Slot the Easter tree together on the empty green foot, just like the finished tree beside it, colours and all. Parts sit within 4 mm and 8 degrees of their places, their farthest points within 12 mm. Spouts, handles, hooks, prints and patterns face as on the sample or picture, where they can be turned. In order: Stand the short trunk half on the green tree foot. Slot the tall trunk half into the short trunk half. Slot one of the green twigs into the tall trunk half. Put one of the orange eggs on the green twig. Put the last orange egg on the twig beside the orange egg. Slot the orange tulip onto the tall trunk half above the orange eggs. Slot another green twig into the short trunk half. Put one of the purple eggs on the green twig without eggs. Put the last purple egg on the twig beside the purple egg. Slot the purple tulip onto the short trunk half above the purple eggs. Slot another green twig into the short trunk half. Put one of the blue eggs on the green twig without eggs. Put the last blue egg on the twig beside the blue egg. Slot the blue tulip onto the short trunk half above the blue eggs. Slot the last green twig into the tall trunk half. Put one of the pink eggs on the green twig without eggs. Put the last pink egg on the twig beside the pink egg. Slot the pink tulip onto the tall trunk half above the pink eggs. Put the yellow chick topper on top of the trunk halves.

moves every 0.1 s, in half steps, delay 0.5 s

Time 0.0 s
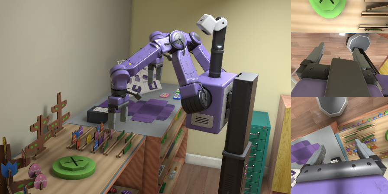C516 R516613718500600500457500410094e570565782 L475641620500600500544500590094e535554670

hold
R500496500 L500496500
R500486500e500486500 L500486500e500486500
R500470500e500470500 L500470500e500470500
R500454500e500456500 L500454500e500456500
R502444500e502450498 L502444500e504450500
R502442500e502448498 L502442500e504450500
R500448500e502450500 L500448500e502450500
R500450500e500452500 L500450500e500452500
R500452500e500452500 L500452500e500452500
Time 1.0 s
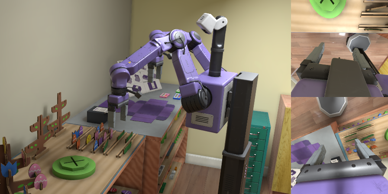C516 R516611718500600500457500410094e570562782 L475638620500600500544500590094e535551670

R500454500e500452500 L500454500e500452500
R500454500e500452500 L500454500e500452500
R500454500e500454500 L500454502e500452500
R500452500e500454500 L500452500e500454500
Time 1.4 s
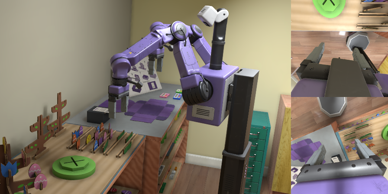C516 R517600718500600500457500410094e571553782 L476628620500600500544500590094e535542670

R500454500e500454502 L500454500e500454500
R500462502e498456504 L500460500e496454500
R500476500e496466504 L500476500e494464501
R500490500
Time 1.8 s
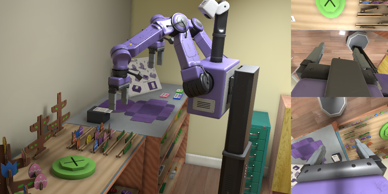C516 R516591718500600500457500410094e571544781 L475619620500600500544500590094e535533670

R500498500
hold
hold
hold
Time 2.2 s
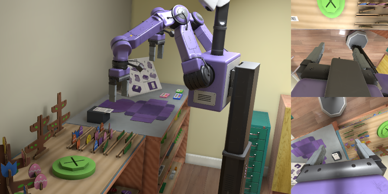C516 R516583718500600500457500410094e571535782 L475610620500600500544500590094e535524670

hold
B500500503
B500500508
B500500516
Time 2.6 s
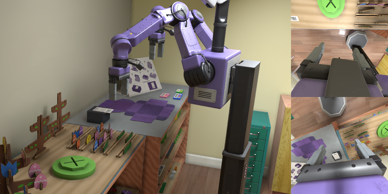C516 R516582718500600500457500410094e570533782 L475609620500600500544500590094e534522669

B500500523
L502498498 B500500530
B500500536
B500500541
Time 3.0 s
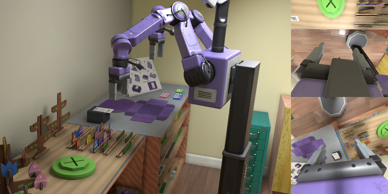C516 R516581717500600500457500410094e570533782 L476609619500600500544500590094e535522669

B500500547
R500500498 L502500498 B500500553
B500500558
B500500563
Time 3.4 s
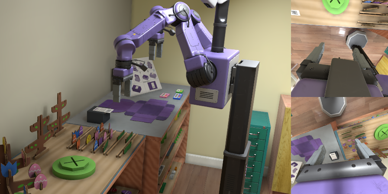C516 R515581712500600500463500407094e564533780 L480609612500600500538500593094e536522665

B500500567
B500500571
B500500575
B500500578
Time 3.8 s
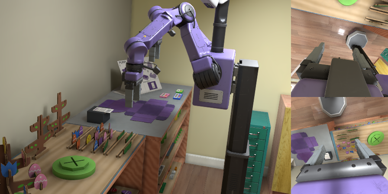C516 R513582700500600500476500403094e553533774 L493609596500600500525500597094e541522656

B500500581
L502500500 B500500583
B500500584
R502498500 B500500585
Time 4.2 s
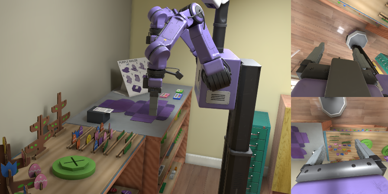C516 R513582682500600500496500400094e538533762 L514609575500600500505500600094e549522645

B500500586
B500500587
B500500586
B500500585
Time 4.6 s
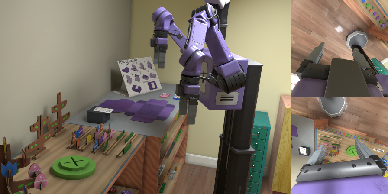C516 R519582661500600500520500402094e523533744 L545609558500600500481500598094e562522633

B500500583
B500500580
B500500578
B500500575
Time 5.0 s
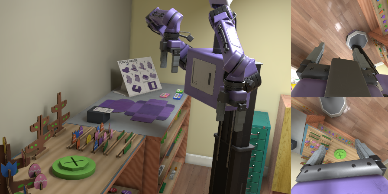C516 R530581640500600500544500410094e513533722 L581609548500600500457500590094e579522625

B500500571
B500500566
B500500562
R498500502 B500500558
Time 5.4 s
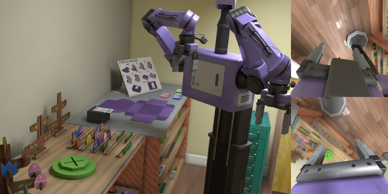C516 R545581624500600500565500424094e508533699 L618609547500600500436500577094e596522621

B500500553
L498500500 B500500547
B500500540
B500500534
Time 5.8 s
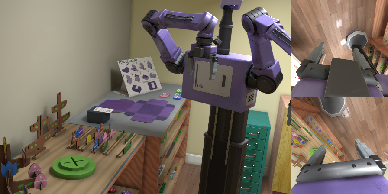C516 R561581613500600500580500439094e509533679 L649609553500600500421500561094e612522621

L498498500 B500500528
B500500522
R498500500 L498498500 B500500515
R496500500 L496500498 B500500508
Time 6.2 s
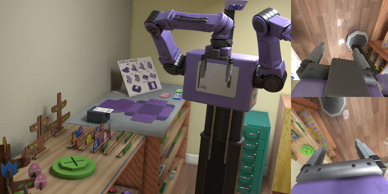C516 R574581608500600500588500453094e512533664 L670609563500600500412500548094e623522624

B502500503
B510500500
B521500500
B533500500
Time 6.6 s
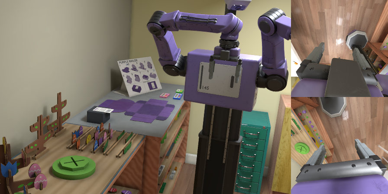C516 R582581605500600500592500461094e515533656 L681609569500600500408500540094e629522626

L497504490 B543500500
B552500500
R497502494 B559500500
B563500501
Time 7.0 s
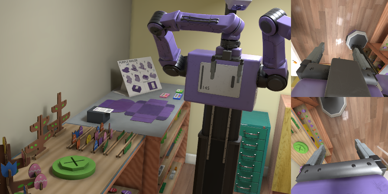C516 R582581604500600500593500462094e515533654 L682609569500600500408500538094e629522625

B566500501
B566500501
B564500501
B559500501
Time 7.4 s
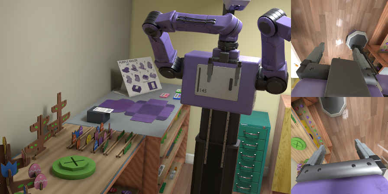C516 R576581588500600500593500462094e508533637 L676609553500600500408500538094e623522609

B553500501
B545500501
B536500500
B525500500
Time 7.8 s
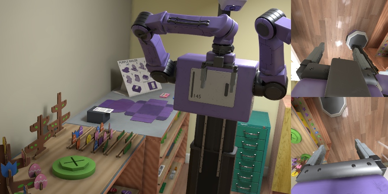C516 R565581562500600500593500463094e498533611 L665609527500600500408500538094e612522583

B512500500
B503500497
B499500488
B499500475
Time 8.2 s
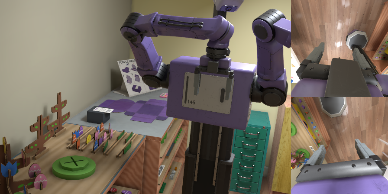C516 R556582539500600500593500463094e489533590 L657609505501600501407500538094e604522561

L496498498 B500500463
B500500452
B500500443
R496500500 B500500435
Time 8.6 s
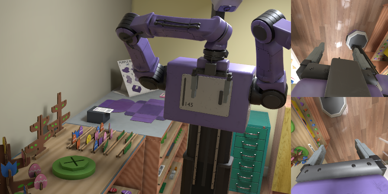C516 R554582533500600500593500463094e486533583 L654609498501600501408500538094e601522555

L500498504 B500500429
B500500425
B500500422
R498500500 B500500422
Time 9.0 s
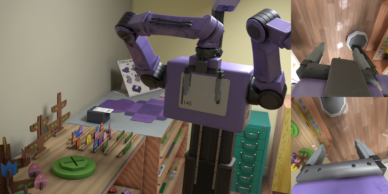C516 R546581536500600500589500454094e483533593 L642609492500600500412500547094e594522553

L498500500 B500500423
B500500426
B500500431
B500500438
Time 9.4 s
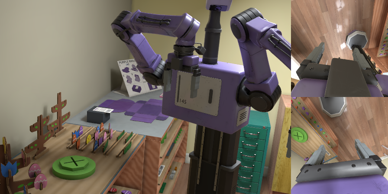C516 R528581544500600500577500436094e479533612 L613609480500600500423500564094e580522550

L502500500 B500500447
R502500498 B500500457
B500500469
L504500500 B500500480
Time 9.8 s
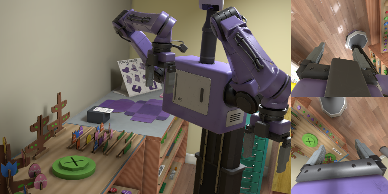C516 R511582557500600500560500420094e479533634 L579609475501600500440500580094e563522551

hold
R504500498 L504500498
hold
hold
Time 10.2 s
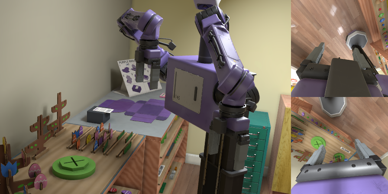C516 R502581568500600500547500412094e483533649 L555609476501600500454500589094e552522553

hold
L500500502
hold
hold
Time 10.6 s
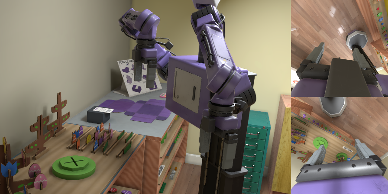C516 R500581570500600500543500410094e484533653 L551609477500600500457500590094e549522554

hold
R496492502
R489488507500502500460
R468498523500508500460
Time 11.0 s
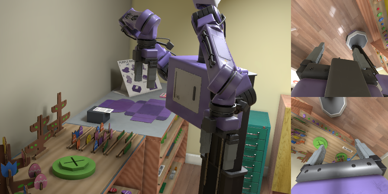C516 R500581570500600500543500410094e484533652 L551609477500600500457500590094e549522554

R443516539500516500460
R417538557500528500478
R398550571500540500500
R388556578500550500500
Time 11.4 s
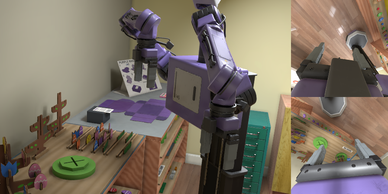C516 R500581570500600500544500410093e484533652 L551609477500600500457500590094e549522554

R386556578500558500500
R388556576502564500500
R390556576502570500500
R388556576502576502500
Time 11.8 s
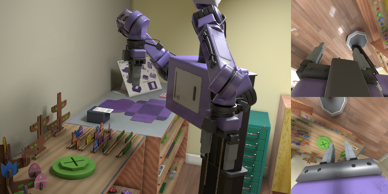C516 R489585578500600500532500405032e480534660 L551609477500600500457500590094e549522554

R386558578500578502500
R386556578500580502500
R386556578500582500500
R386556576502584500500
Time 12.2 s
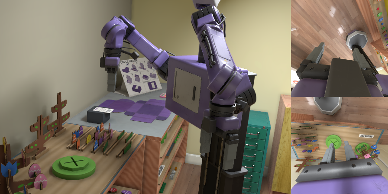C516 R467595592501600500493500400032e474541675 L551609477500600500457500590094e549522554

R384556576502584502500
R386556576502582502500
R386556576500580502500
R386556576500576502500
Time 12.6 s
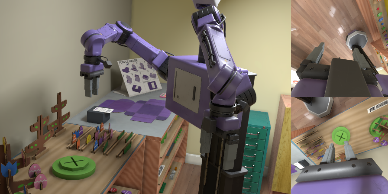C516 R446606607500600499445500416032e471548686 L551609477500600500457500590094e549522554

R384556578500572502500
R384556576500564502500
R384556576500558502500
R390554572500550502500
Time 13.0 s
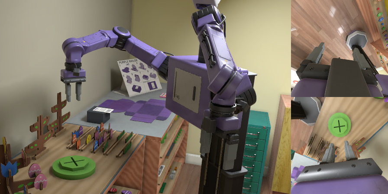C516 R424617621501600500410501456032e469555692 L551609477500600500457500590094e549522554

R399550565500540502500
R420544551500528502500
R441538535500518502500
R467528517500510504500
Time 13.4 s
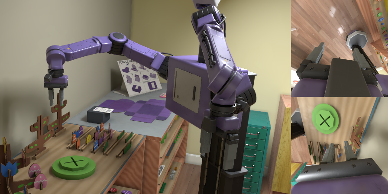C516 R403628636501600500400501500032e466562691 L551609477500600500457500590094e549522554

R486518505
hold
hold
hold
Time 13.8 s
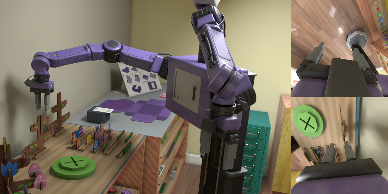C516 R386638648501600500403501525032e461571683 L551609477500600500457500590094e549522554

R498500498
hold
hold
hold
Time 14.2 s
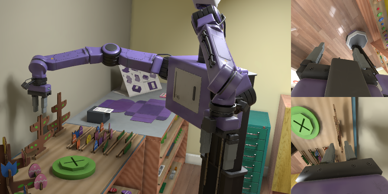C516 R383641650500600500404500528032e460574680 L551609477500600500457500590094e549522554

R500514498
R500528496502500498500
R500542496
R500546496
R500538498
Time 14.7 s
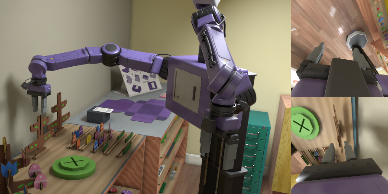C516 R382641649500600500404500528032e460574680 L551609477500600500457500590094e549522554

R500524500
R500510500
R502506500498498500468
hold
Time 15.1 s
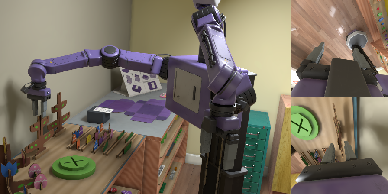C516 R382647649501600501404501528032e459577678 L551609477500600500457500590094e549522554

R500500500500500500500
hold
R500498500
R500486500
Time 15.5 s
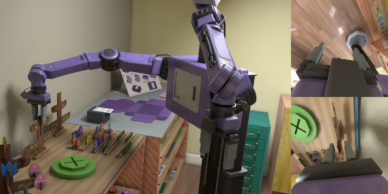C516 R382651649501600501404500528032e459580677 L551609477500600500457500590094e549522554

R502468500
R510446495500494500500
R523432484500488500500
R551440463500476500500
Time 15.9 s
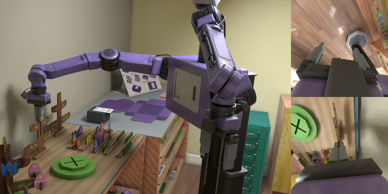C516 R382651649501600500404500527005e459580677 L551609477500600500457500590094e549522554

R579458445500464500500
R602478429500452498500
R614486422500442498500
R617492417500438498500
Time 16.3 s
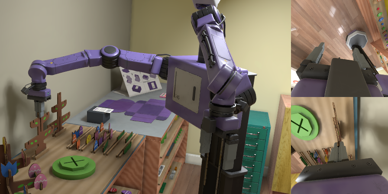C516 R383645648500600500403500525005e460577679 L551609477500600500457500590094e549522554

R617492417500440498500
R610494422500448498500
R598494431500458498500
R578502447498470498500
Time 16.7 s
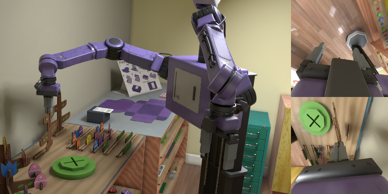C516 R398637638500600501400500501005e463568687 L551609477500600500457500590094e549522554

R555508461498482498500
R530514479
R511514491500496498500
hold
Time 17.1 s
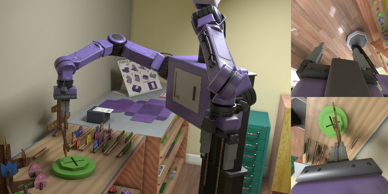C516 R419636623500600501406500465005e465563691 L551609477500600500457500590094e549522554

R500504500
hold
hold
R500500500
